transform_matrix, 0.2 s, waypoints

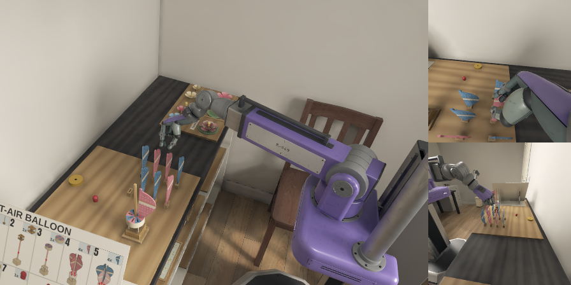R 659 -61 213, -1 49 -87, 95 -27 -16, 18, tips 15 31 122, 24 64 123, 7 64 123, -8 32 78, -18 32 70. Base. Camera 279 830 1026, 17 -76 -63, -94 -32 13
matrix: 0.311 0.950 -0.009 0.659 0.831 -0.268 0.488 -0.061 0.462 -0.159 -0.873 0.213; gripper: 0.018; thumb: 0.015 0.031 0.122; index: 0.024 0.064 0.123; middle: 0.007 0.064 0.123; ring: -0.008 0.032 0.078; little: -0.018 0.032 0.070
base: 0.000 0.000 0.000

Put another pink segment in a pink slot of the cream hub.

matrix: 0.114 0.993 -0.032 0.656 0.853 -0.081 0.515 -0.102 0.509 -0.086 -0.856 0.189; thumb: 0.015 0.032 0.122; ring: -0.009 0.031 0.076; little: -0.017 0.033 0.071
